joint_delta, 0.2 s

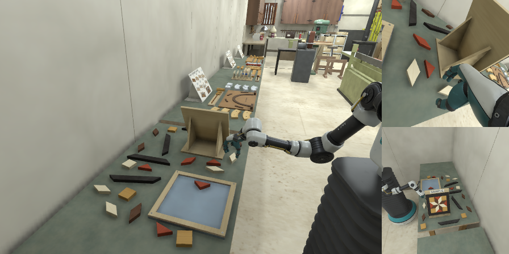R joints 9 24 95 -4 -79 45, 463 -449 93, -3 -4 -100, 71 -70 1, 55, tips 15 11 124, 24 82 125, 6 82 125, -10 40 66, -22 39 59. Torso joints 418. Base. Camera 587 611 745, 8 -90 -43, -99 -10 1

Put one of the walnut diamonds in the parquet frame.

R428620515608553545501t500500500i500500500m500500500r500500500l500500500 B500500500
